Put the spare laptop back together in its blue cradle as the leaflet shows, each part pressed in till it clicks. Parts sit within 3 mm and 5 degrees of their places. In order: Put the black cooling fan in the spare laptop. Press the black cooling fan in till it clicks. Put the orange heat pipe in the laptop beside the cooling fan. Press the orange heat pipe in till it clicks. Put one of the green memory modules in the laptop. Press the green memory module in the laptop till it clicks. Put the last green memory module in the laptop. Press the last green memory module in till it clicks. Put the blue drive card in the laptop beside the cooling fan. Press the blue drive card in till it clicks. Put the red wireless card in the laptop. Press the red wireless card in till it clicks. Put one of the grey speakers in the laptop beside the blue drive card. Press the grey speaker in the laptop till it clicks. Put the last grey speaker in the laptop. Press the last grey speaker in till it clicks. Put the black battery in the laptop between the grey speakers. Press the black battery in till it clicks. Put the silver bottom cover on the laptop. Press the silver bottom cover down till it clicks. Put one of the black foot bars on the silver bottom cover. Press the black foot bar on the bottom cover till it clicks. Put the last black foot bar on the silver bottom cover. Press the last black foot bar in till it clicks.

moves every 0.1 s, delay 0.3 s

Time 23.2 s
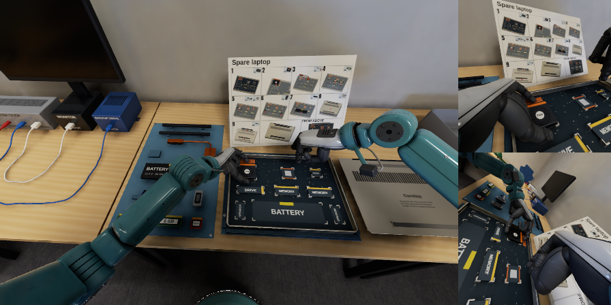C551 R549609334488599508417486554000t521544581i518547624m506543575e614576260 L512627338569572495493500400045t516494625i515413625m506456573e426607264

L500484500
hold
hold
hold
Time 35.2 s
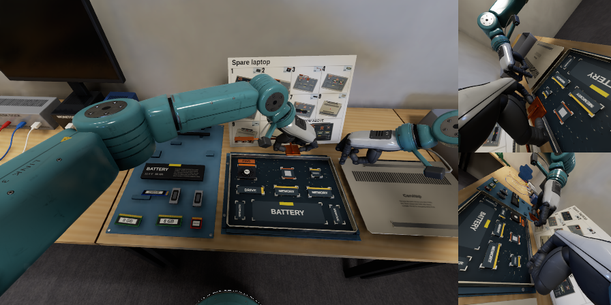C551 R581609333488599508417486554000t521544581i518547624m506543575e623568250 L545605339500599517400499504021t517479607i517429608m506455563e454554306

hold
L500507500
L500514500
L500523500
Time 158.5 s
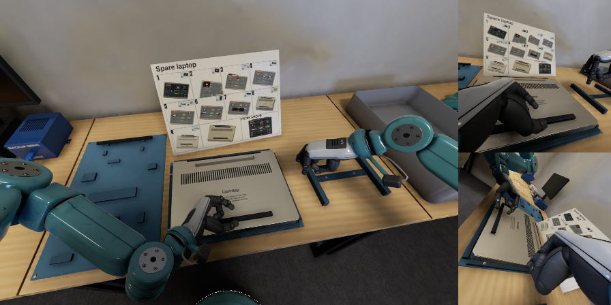C551 R550608323487599505408486536000t521544580i518548624m506544575e619570256 L499617298578561516520500402015t515475624i515432625m506457574e403573292

R453500471 L455502533t499505501i499495501m500500501e460470472
R452500471 L455501534i499495501e466474471
R452502471 L455502533500501500500e472479472
R453505472 L455502533
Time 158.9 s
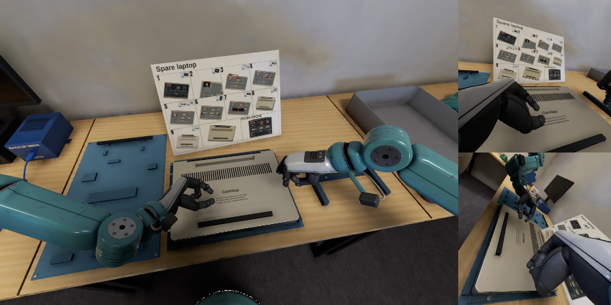C551 R534609314487599505408486536000t521544580i518548624m506544575e617573258 L483615311578561515519500402001t516465623i517442623m506456573e387560287

R456511476 L455502533
R463517482 L456501533
R473520489 L456502533
R483518495 L456502534500501500500
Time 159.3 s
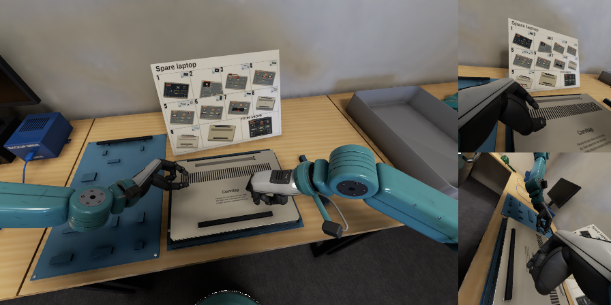C551 R514610302487599505408486536000t521544580i518548624m506544575e608582263 L464615325578561514518500402011t515472624i515435625m506456574e374550275

R491513497 L460502530
R496506499 L468502523
L474502519
L477501518
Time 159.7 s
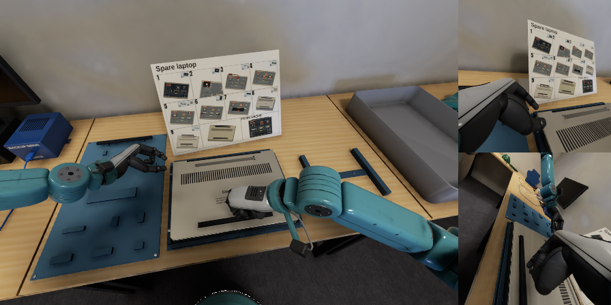C551 R503617298487599505408486536000t521544580i518548624m506544575e598590265 L445615339578561514517500401011t515472624i515435625m506456574e369548267

L477501518
L477501517
L477501517e504522494
L476500518501501500500
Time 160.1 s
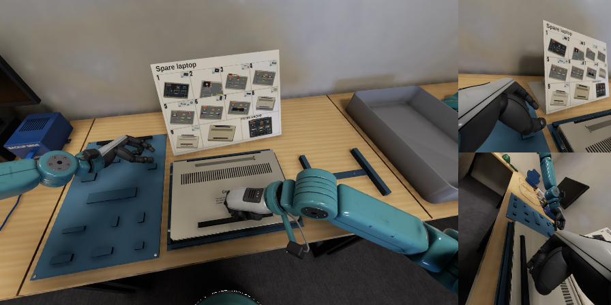C551 R503618298487599505408486536000t521544580i518548624m506544575e597591264 L434616348578561513517500401011t515472624i515435625m506456574e368552263

L469501523
L461501530
L457501534
L457502533500500501500
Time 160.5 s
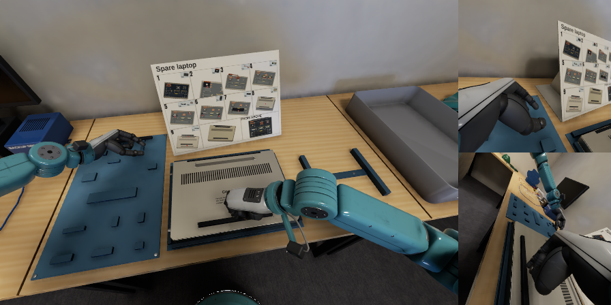C551 R503618298487599505408486536000t521544580i518548624m506544575e597591264 L424617355578561512516500401011t515472624i515435625m506456574e370561261

L461504530500500501500
L467508525
L479513515
L489515507
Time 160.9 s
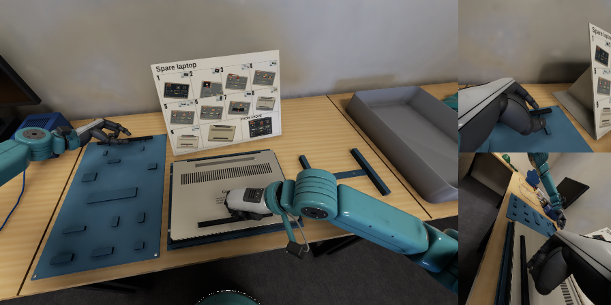C551 R503618298487599505408486536000t521544580i518548624m506544575e597591264 L407618369578561512515500401011t515472624i515435625m506456574e377569269

L495510502
L498504501
hold
hold
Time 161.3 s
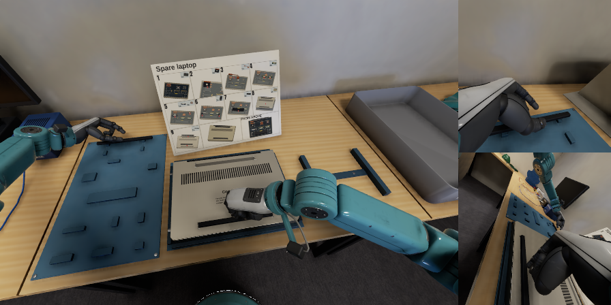C551 R503618298487599505408486536000t521544580i518548624m506544575e597591264 L399622374578561512515500401011t515472624i515435625m506456574e388572281

R501508500 L500507500
R502515500 L499514500
R503519500 L500514500
R504519500 L500509500
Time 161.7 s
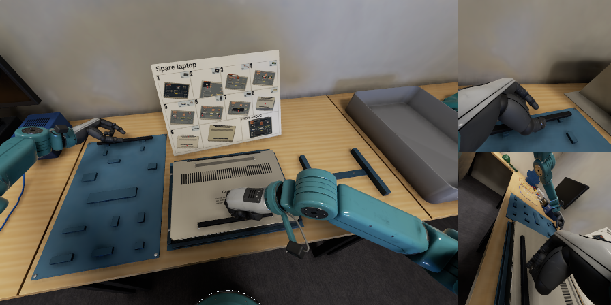C551 R503618298487599505408486536000t521544580i518548624m506544575e597591264 L399623375578562512515500401011t515472624i515435625m506456574e389572282

R505520499i499502501
hold
L500501502
R504519500i499503501 Lt501496500i500504500
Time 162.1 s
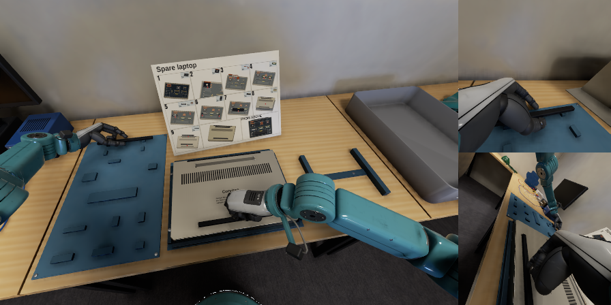C551 R503621299485599506408483536000t521544580i518546624m506544575e598592263 L399628375578562513516500401011t515472624i515435625m506456574e394573287

hold
Ri499504501 Lt500496500i500504500
Lt500497500i500504500
Lt500497500i500504500
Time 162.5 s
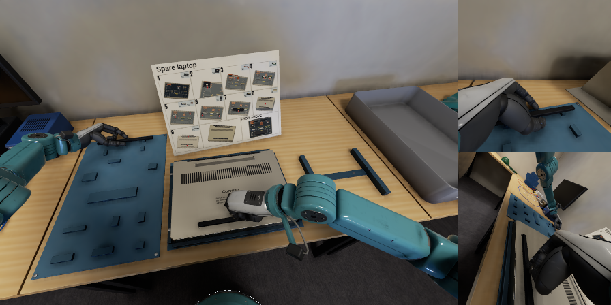C551 R503621298484599506408483535000t521544580i518546624m506544575e599592262 L399628375578562513516500401009t515470624i515436625m506456574e395573287

Lt500497500i501504500
Ri498508502 Lt500497500i501505500
Lt500499500i500502500
Lt500495499i500505498m500500499
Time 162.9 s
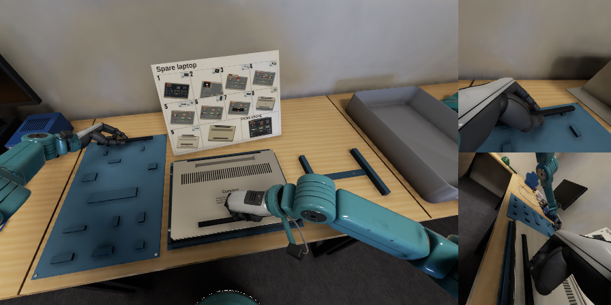C551 R503621298484599506408483535000t521543580i518545623m506544575e599592262 L399628375578562513516500401003t515466624i516441625m506456574e395573287

Ri499506502 Lt501491497i501509496m500500497
R503509500 Lt501490497
R502492500 Lt501489497i501509497m500500497
R499484501i499506502 Lm500500497
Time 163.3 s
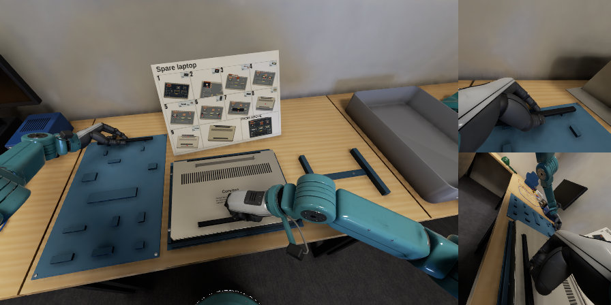C551 R503621298484599506408483535000t521543580i518546624m506544575e599592262 L399628375578562513516500401001t515466624i516443625m506456574e395573287

R498486501i500502500 Lm500500497
R499495500i500498500 Lm500500497
hold
Ri501496499 Li502510497m500500497
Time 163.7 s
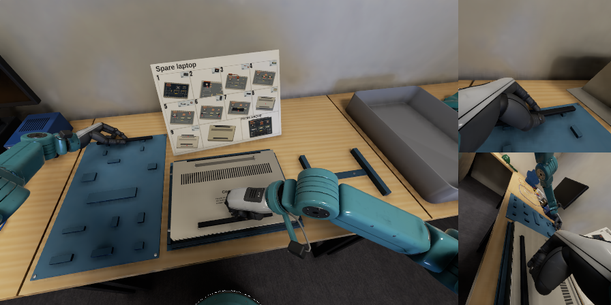C551 R503617298487599505408486536000t521544580i517551626m506544575e598591264 L399628374578562512516500401000t515465624i516443625m506456570e395573287

hold
R501499501i500499500 L500500500
R505492505 L500497500m500500497
R512485511 L500492500
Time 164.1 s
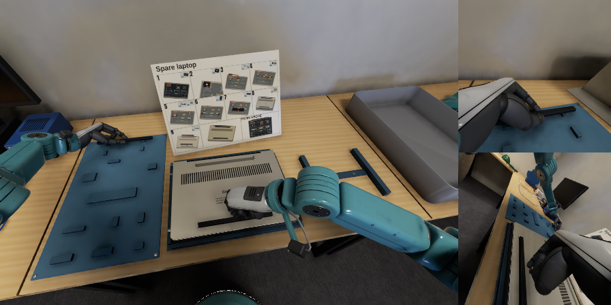C551 R503617298487599505408486536000t521544580i517548624m506544575e597591265 L399628375578562512516500401000t515465624i516443625m506456566e395573287

R522486521 L501484499
R532492531 L505478498e474492480
R537496536 L517476495
R538497537 L530480491
